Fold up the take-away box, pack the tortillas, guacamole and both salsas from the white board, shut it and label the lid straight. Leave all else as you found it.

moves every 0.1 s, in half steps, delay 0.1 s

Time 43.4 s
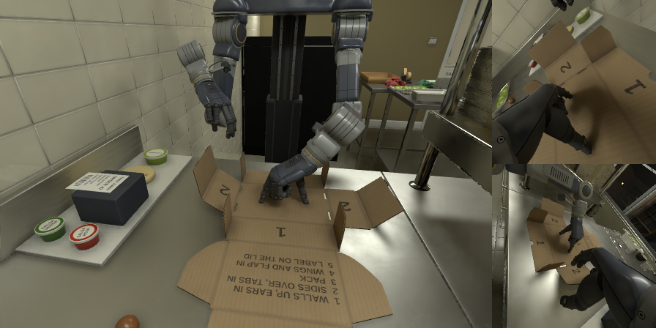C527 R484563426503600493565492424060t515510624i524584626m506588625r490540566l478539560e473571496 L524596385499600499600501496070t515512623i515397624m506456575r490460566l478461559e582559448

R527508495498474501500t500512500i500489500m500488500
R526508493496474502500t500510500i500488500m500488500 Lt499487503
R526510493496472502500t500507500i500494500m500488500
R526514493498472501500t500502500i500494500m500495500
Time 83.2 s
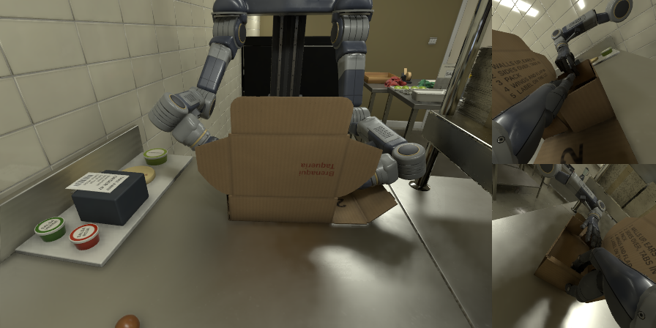C527 R492584390514599499599486492020t515531625i523566626m506566625r490541563l479539556e462551464 L545595387450586507586549514028t557396574i526359600m504347602r483355598l460377584e591566458

R498442501i501500500r500500502e487482489 L499454523496480484500
R506426503499500503500 L504430525497470472500t499500500l500500501
R531436499501504506500t500501500l500500501 L513420525500462462500t498500500
R573472493502506512500r500500501 L522418520504456457500l500501501
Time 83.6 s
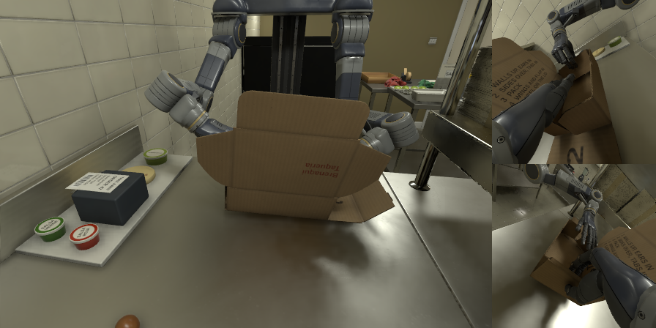C527 R494571390512599499599488490023t515528624i524567626m506566625r490541564l479539558e461548461 L547583391467594497589532531028t556396574i526359600m504347602r483355598l460376584e590571468

R599510486502508517500t500502500 L535428515507448462500
R597540487501508515500 L550448509509440470500
R575562492499506512500 L561466508510436481500
R544576497 L566478510508434489500
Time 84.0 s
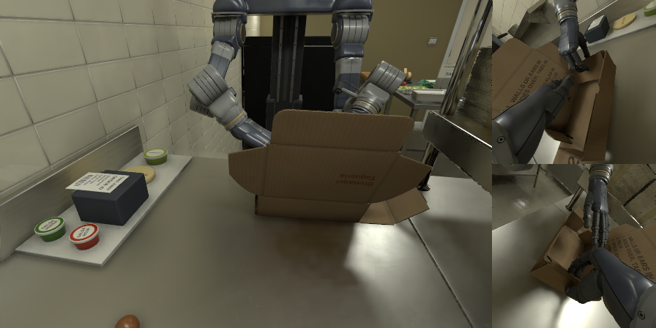C527 R513579387501600500599499485024t515528625i524567626m506566625r490541565l478539558e469549459 L558571393492600495572509569028t555396574i526359600m504347602r483355598l460377585e589571470

R519580501 L569486511507432492500t500499500
R509572504 L570490508508432494500
R506566503 L568494504507436496500
R503570505t501510498i499498499r500499504 L564496500507440496500
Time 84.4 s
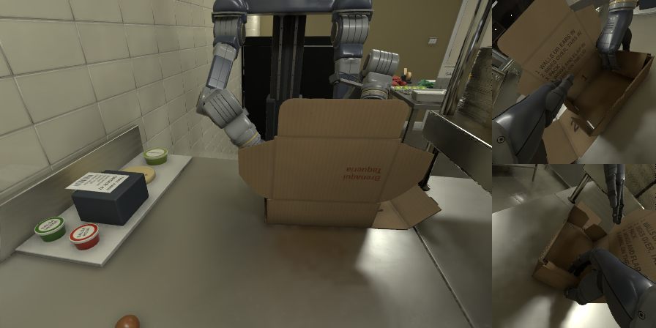C527 R517591387500600498599500485033t514519626i524566626m506568625r490542562l478539558e472552460 L574568396498600498529503596028t556396574i526359600m504347602r483355598l460377585e589572474

R499552503t502516497i499497499m500497499r500499501l501500498 L546498498504454495500t501501500
R494542506t502521497i499495499m500496499r500499500 L520498499
Rt502527495i499494499m500494498r500499500l501501498 L502500499502496499500t500500501
Rt503534491i499491497m500491497r500499500l500500498
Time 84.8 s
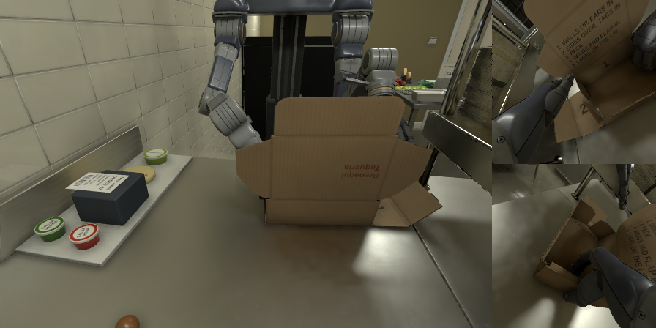C527 R518593386499600497599501486033t514517625i523564625m506565624r490544559l479540556e473552460 L580567396499600500508500600028t556396574i526359600m504347602r483355598l460377585e589572474

Rt503535491i499491497r500499500l500500498
Rr500499499l500500498
Rt503533492l501501498
Rl501501498 L495502496
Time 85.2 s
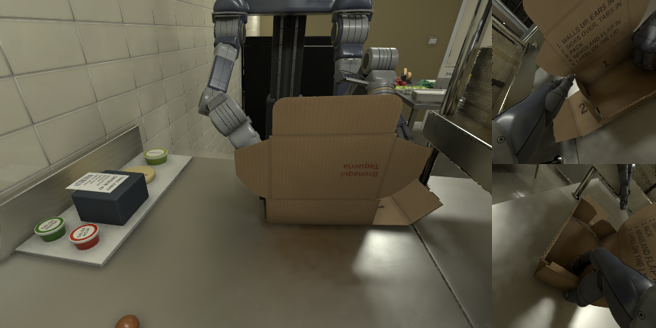C527 R518593386498600497599501486030t514518625i524563624m506564624r490545558l479540554e473552460 L580567396500600500508500600028t555396575i526359600m504347602r483355598l460377585e589572474

hold
Rt503532492i499493498l500500498 L498500496
Rl500501498
Rm499494498
Rl500501499 Li500497496
Lt509506503i500501501m500501502r500501501
Lt522530518i499512511m501511510r501521516l501506506
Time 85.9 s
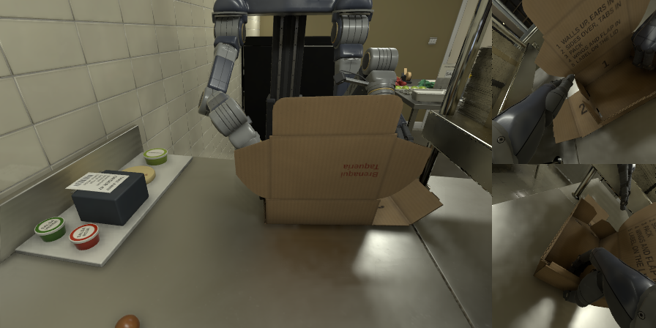C527 R518593386498600497599501486031t514518625i524563625m506564624r490545558l479541551e473552460 L580568396500600500508500600028t555396575i526359600m504347602r483355598l460377585e589572473

Lt516560536i498525519m502526518r503567521l505537519
Lt485584545i498527518m502540520r506597489l515573505
Lt447587532i499521511m501532513r506579454l517574473
Lt444561514m500521505r504538452l508546460
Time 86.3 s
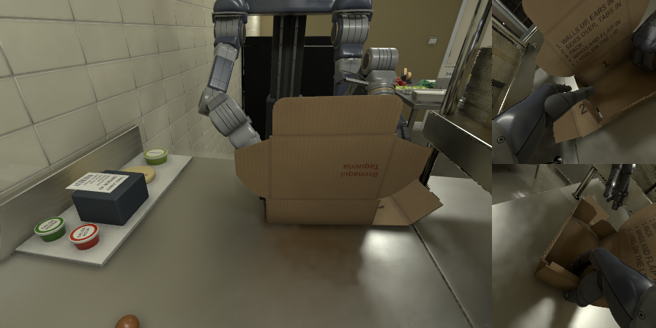C527 R518593386498600497599501486031t514518625i524563625m506564624r490545558l479542551e473552460 L580568396500600500508500600066t566465617i524388622m506380623r488441608l473434601e589572473

Lt466533500m500509501l506512468
Lt489513497r501501493l504501490
Lt494505499i500497499r500500495l502500495
R491522505507498496500 Ll501500498
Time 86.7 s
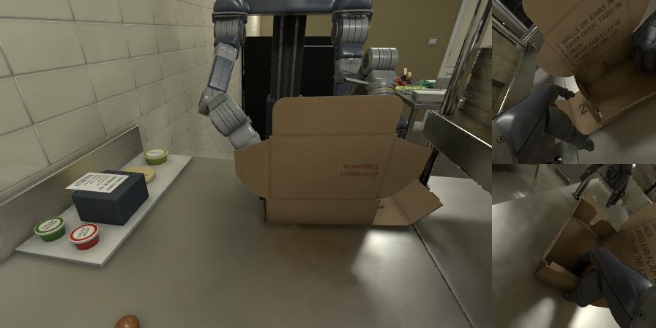C527 R518593386498600497599501486031t514518625i524563625m506564624r490545558l479542551e473552460 L580568396500600500508500600096t520512623i524398625m506394625r490460569l478462562e589572473

R488510507507494496500 Lt496500500
R487496505504496495500
R485482506
R486470508502502495500t502530493
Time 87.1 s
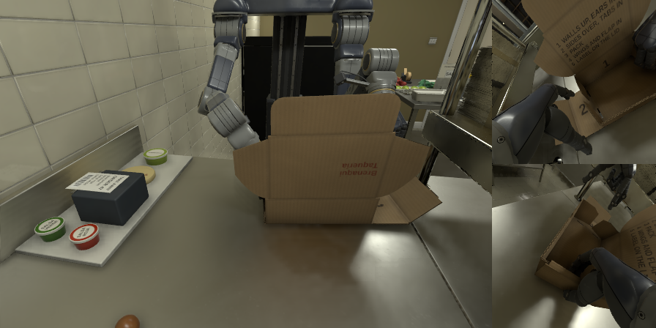C527 R516593386499600499599501490030t515520625i523565625m506565624r490545558l479542551e472551459 L580568395500600500508500600096t515512623i524396625m506394625r490460566l479461560e589572473

R488468507499500494500t500531492i499488497m500491497
R491476505500500496500t500541486i498482494m500485494
R495486503t501544483i497480493m500484492r500499499
R494494501
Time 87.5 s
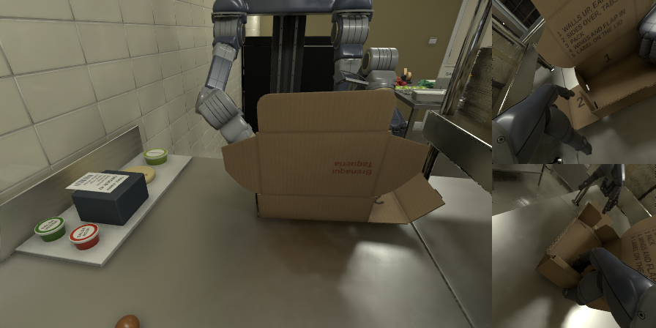C527 R514587387501600500599499489028t517522626i524566625m506564625r490545558l479542551e471551459 L580567395500600500508500600096t515512623i524396625m506394625r490460566l479461560e589572473

R492498502t500543483m499484493
Ri498480493
R497500504498500501500
R497500504499500503500
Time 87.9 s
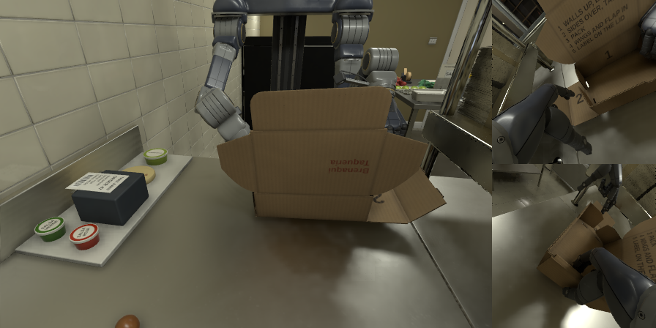C527 R513587387501600500599499489027t517522626i523565625m506564625r490544558l479542551e470551460 L580568395500600500508500600096t515512623i524396625m506394625r490460566l479461560e589572474

hold
Rt499543483i498481493r500499499
hold
hold
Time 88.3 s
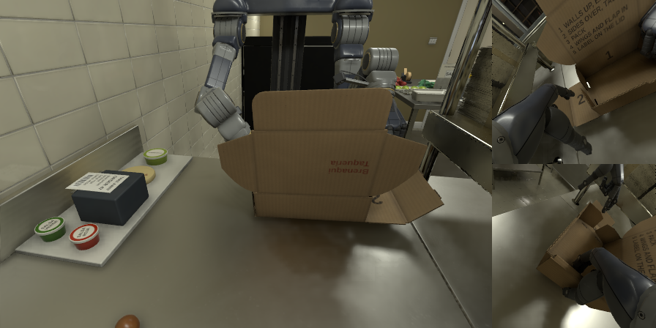C527 R512587387500600500599500489027t517522626i523565625m506564625r490544558l479542551e470551459 L580568395500600500508500600096t515512623i524396625m506394625r490460566l479461560e589572474

hold
R502498504
R501498506
Rt498543483m500485493
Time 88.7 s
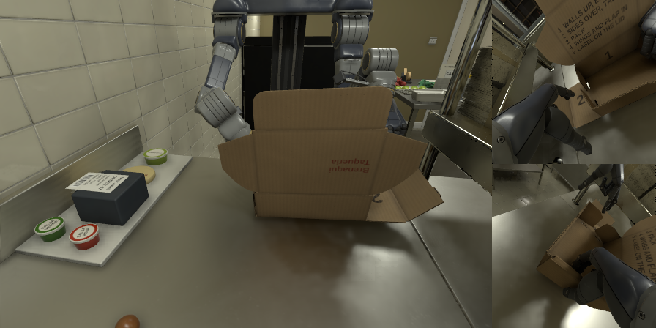C527 R513587387500600500599500489027t516522626i524565625m506564625r490544558l479542551e470551460 L580568395500600500508500600096t515512623i524396625m506394625r490460566l479461560e589572474

hold
hold
R483500511498500501500e486504508 L481484490500530500500t500493501i500508500m500508500
R466504521496502505500e476512519 L459468479499562498500t500488501i500512500m500512500
